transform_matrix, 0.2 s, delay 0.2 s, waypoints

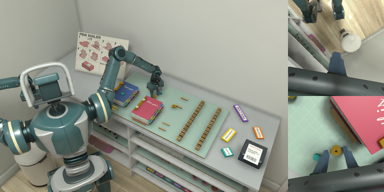R 197 -648 39, 1 0 -100, -6 100 0, 38. L 331 100 155, 0 0 -100, 34 94 0, 0. Base. Camera -882 12 1233, 64 -34 -69, -46 -89 1
right matrix: -0.998 -0.059 0.006 0.197 -0.059 0.998 0.002 -0.648 -0.006 0.002 -1.000 0.039; gripper: 0.038
left matrix: -0.942 0.336 0.001 0.331 0.336 0.942 -0.004 0.100 -0.003 -0.003 -1.000 0.155; gripper: 0.000
base: 0.000 0.000 0.000

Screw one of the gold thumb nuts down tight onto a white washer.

right matrix: -0.999 -0.051 -0.007 0.197 -0.051 0.999 0.004 -0.648 0.006 0.005 -1.000 0.028
left matrix: -0.942 0.336 0.002 0.331 0.336 0.942 -0.004 0.101 -0.003 -0.003 -1.000 0.155
